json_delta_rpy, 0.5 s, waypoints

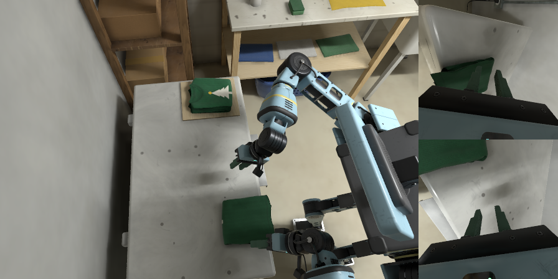R 552 -189 942, 49 0 -87, 87 0 49, 30. L 524 97 941, 70 -14 -70, 70 -7 71, 30. Base. Camera 672 227 1940, -2 -48 -88, -100 10 -3

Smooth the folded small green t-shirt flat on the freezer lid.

{"right": {"position": {"x": 0.1, "y": -0.2, "z": -0.3}}, "left": {"position": {"x": 0.2, "y": 0.0, "z": -0.1}}, "base": {"forward": -77.6, "left": 0.0, "turn_left": -0.1}}
